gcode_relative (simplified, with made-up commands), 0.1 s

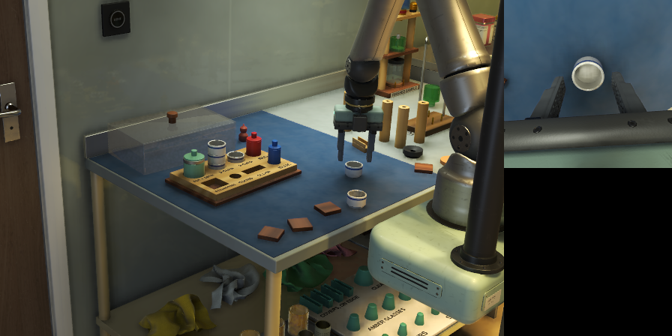R 445 -151 51, 0 0 -100, -70 -71 0, 57. Camera -627 1219 738, 66 -64 -39, -68 -73 3

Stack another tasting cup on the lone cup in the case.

G91 G1 X-0.3 Y-0.4 Z-4.7
